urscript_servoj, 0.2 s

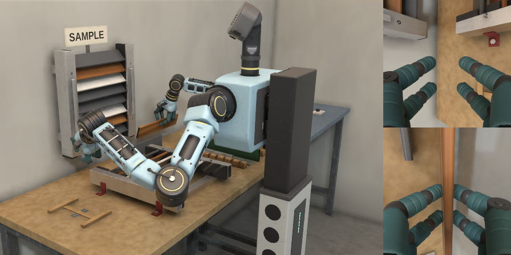R joints 62 39 -55 74 54 -77 27, 651 -276 107, 40 0 -92, 92 1 40, 4, tips 19 -10 130, 19 10 130, -19 10 130, -19 -10 131. L joints -17 48 38 120 82 -76 -5, 458 385 190, 64 -40 -65, -71 -1 -70, 26, tips 19 21 131, 19 -21 131, -19 -21 131, -19 21 131. Torso joints 700. Base. Camera -601 1305 694, 54 -79 -29, -82 -57 1
servoj([1.0828, 0.6819, -0.9657, 1.2979, 0.9469, -1.3508, 0.4670]) # right
rq_move(246) # right
set_thumb([0.019, -0.010, 0.130]) # right
set_index([0.019, 0.010, 0.130]) # right
set_middle([-0.019, 0.010, 0.130]) # right
set_ring([-0.019, -0.010, 0.131]) # right
servoj([-0.3010, 0.8357, 0.6613, 2.0872, 1.4369, -1.3226, -0.0922]) # left
rq_move(197) # left
set_thumb([0.019, 0.021, 0.131]) # left
set_index([0.019, -0.021, 0.131]) # left
set_middle([-0.019, -0.021, 0.131]) # left
set_ring([-0.019, 0.021, 0.131]) # left
set_torso([0.700])
set_base([0.000, 0.000, 0.0000])

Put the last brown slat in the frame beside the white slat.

servoj([1.1610, 0.6899, -0.9545, 1.3184, 0.9859, -1.4403, 0.4657]) # right
rq_move(255) # right
set_thumb([0.019, 0.009, 0.120]) # right
set_index([0.019, -0.017, 0.114]) # right
set_middle([-0.019, -0.017, 0.114]) # right
set_ring([-0.019, 0.018, 0.113]) # right
rq_move(196) # left
set_thumb([0.019, 0.021, 0.132]) # left
